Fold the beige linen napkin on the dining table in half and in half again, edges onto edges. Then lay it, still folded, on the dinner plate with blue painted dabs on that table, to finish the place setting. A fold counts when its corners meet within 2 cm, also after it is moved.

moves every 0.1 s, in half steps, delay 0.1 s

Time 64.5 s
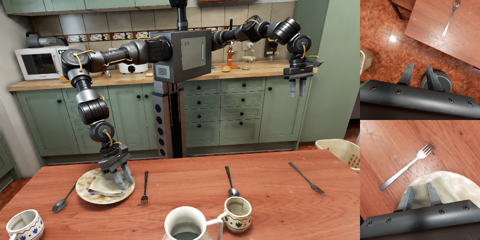C524 R444631397533591477462491408035e395528455 L626576466507599486403504478033e594505534

hold
R496504501504500499500
R496504501508500498500
R498504499510500498500
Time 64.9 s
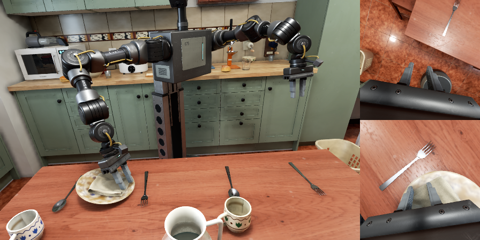C524 R444630397534592479462492408034e395528455 L626576466507599486403504478033e594505534

R498504499510500498500
R498504500508500498500
R498506500508500498505
R498506499
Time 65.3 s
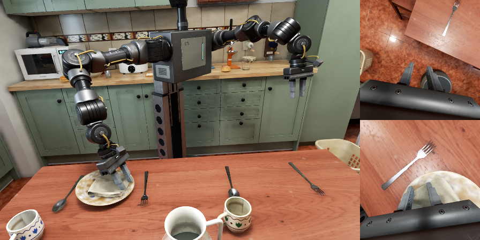C524 R444630397536592484462499407034e396528453 L626576466507599486403504478033e594505534

R498506499502500501509
R498508499
R497508497500500500504
hold
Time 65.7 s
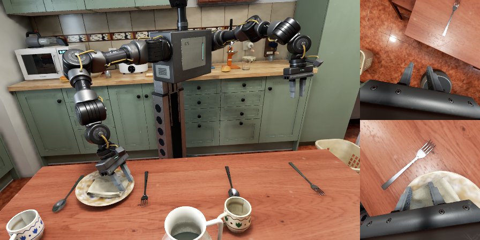C524 R444630397536592485462500407046e397528453 L626576466507599486403504478033e594505534

R497508495500500500504
R497508495
R497508495
R497508495
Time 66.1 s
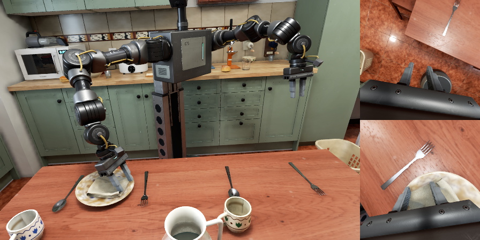C524 R443630396537592485462500407050e397528452 L626576466507599486403504478033e594505534

hold
R499502496
R497494497
R495482497
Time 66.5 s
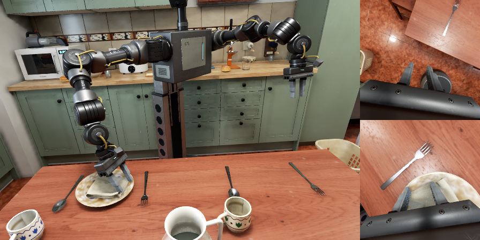C524 R443630396536592486462501407050e397528452 L626576466507599486403504478033e594505534

R489470499
R481456497
R472450497
R479466499
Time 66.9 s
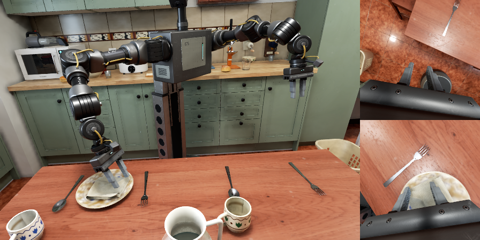C524 R440623395536592485462500407050e395527455 L626576466507599486403504478033e594505534

R492486500
R500498498
hold
hold
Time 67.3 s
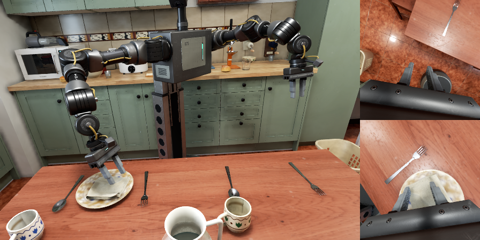C524 R438620395536592485462500407050e393527457 L626576466507599486403504478033e594505534

R524476498500500500520
R548454492
R563442488
R564442490
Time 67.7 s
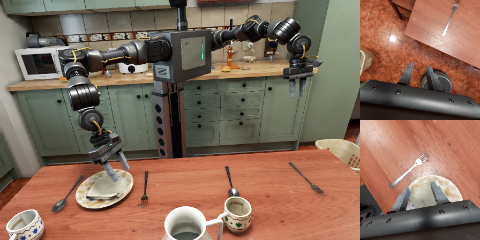C524 R444614394536592485462500407061e393526456 L626576466507599486403504478033e594505534

R562442491
R559442489
R560442491
R558448492
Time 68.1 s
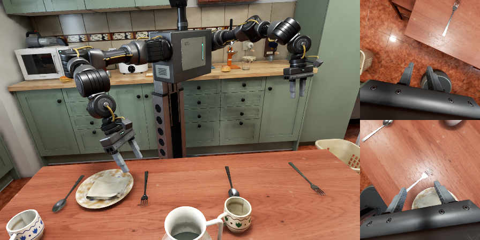C524 R457602391536592485462500407070e397525452 L626576466507599486403504478033e594505534

R538466495
hold
R500498500
hold
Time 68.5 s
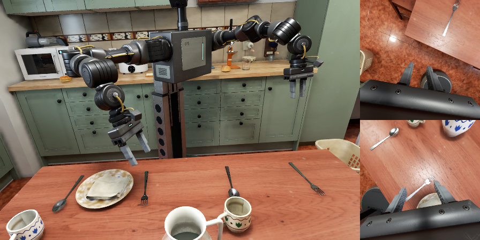C524 R463596391536592485462500407070e401524449 L626576466507599486403504478033e594505534

R500500500
R489514507503496503466
R468542521507488511500
R450562531510484514500
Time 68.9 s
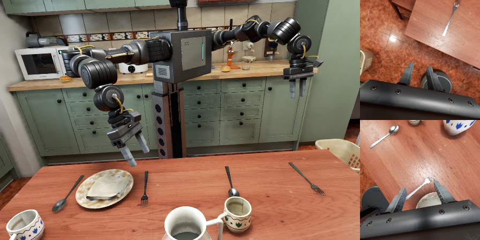C524 R462597391536592486463501407070e401524449 L626576466507599486403504478033e594505534

R443568535510482516500
R440570534508482516500
R442570533509482518500
R443568535509482518500
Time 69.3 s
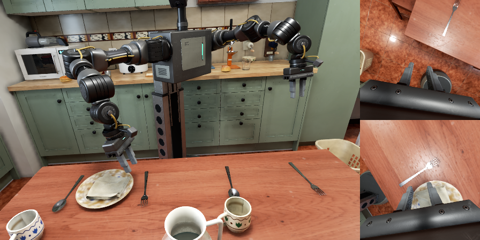C524 R450612398525597498476504403036e401525449 L626576466507599486403504478033e594505534

R445568535510482516500
R454554528507486513500
R477528514
R495506503500498502500
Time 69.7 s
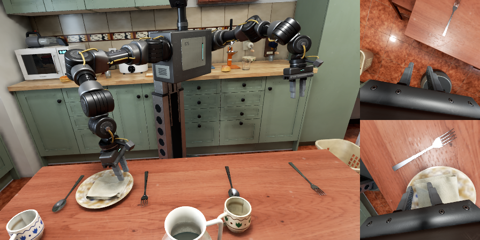C524 R440624404516599505486508401036e403527448 L626576466507599486403504478033e594505534

R500498502
hold
R500500500500500500497
R502508501498500500500
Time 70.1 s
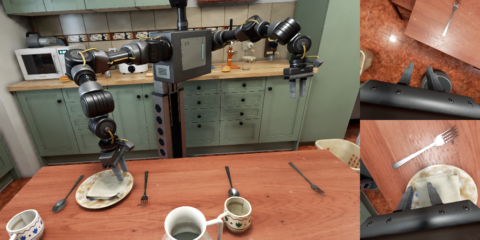C524 R440625404515599506487508401036e403527448 L626576466507599486403504478033e594505534

R505516503496500501500
R507520502496500501500
R507520502496502501500
hold
